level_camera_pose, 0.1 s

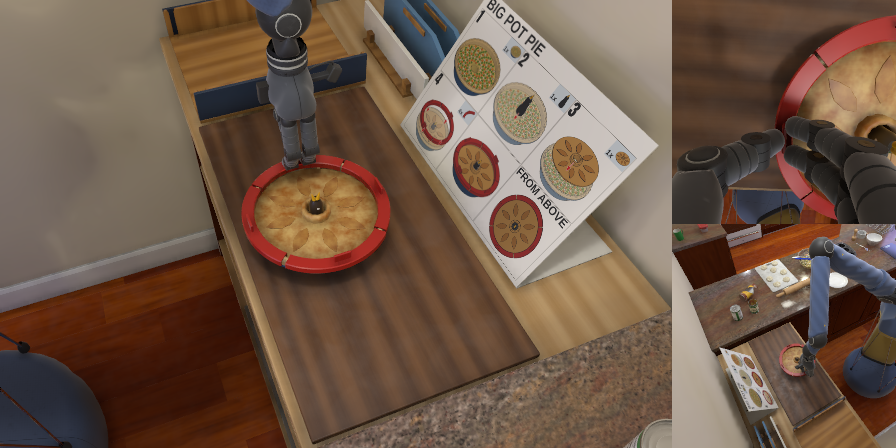R -68 717 734, 0 100 -1, 35 -1 -94, 0, tips 0 -11 177, 15 11 178, -15 11 178. Base. Camera 819, 0 78 63, 100 0 0
R483679434500600499535499406000t500500500i500500500m500500500 B500500500

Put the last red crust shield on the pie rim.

R483680434500600500535499406000t500508497i500494497m500494498
